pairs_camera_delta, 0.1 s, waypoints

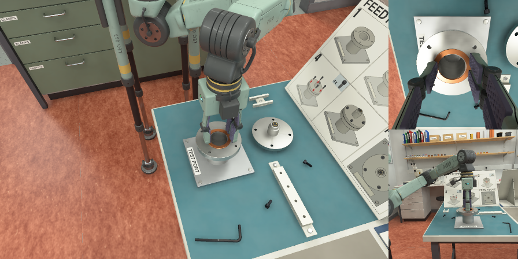R 56 8 630, 2 63 78, 96 -22 15, 45. Base. Camera 591, -2 -63 -78

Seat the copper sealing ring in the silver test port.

position x=-2 y=+3 z=-1 rotation rx=+0.2 ry=+0.4 rz=+0.4 grip=-1 | base forward=+0 left=+0 turn_left=+0.0
